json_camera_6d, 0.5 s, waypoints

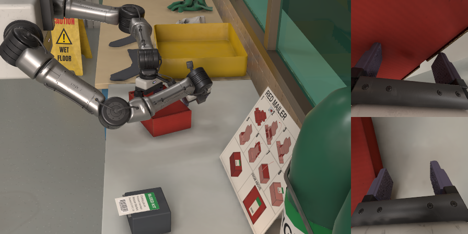R 74 -76 2017, -6 31 95, 90 -40 19, 70. L -101 -61 1984, -1 87 50, -61 39 -69, 94. Camera 1827, 1 -87 -50
{"right": {"position": [0.074, -0.076, 2.017], "rotation": [-0.436, -0.864, 0.251, 0.898, -0.399, 0.186], "gripper": 0.070}, "left": {"position": [-0.101, -0.061, 1.984], "rotation": [0.789, 0.314, -0.529, -0.615, 0.386, -0.688], "gripper": 0.094}}

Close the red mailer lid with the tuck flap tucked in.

{"right": {"position": [0.090, -0.085, 1.956], "rotation": [-0.430, -0.854, 0.292, 0.903, -0.415, 0.116], "gripper": 0.030}, "left": {"position": [-0.085, -0.107, 1.994], "rotation": [0.768, 0.338, -0.544, -0.640, 0.362, -0.678], "gripper": 0.054}}
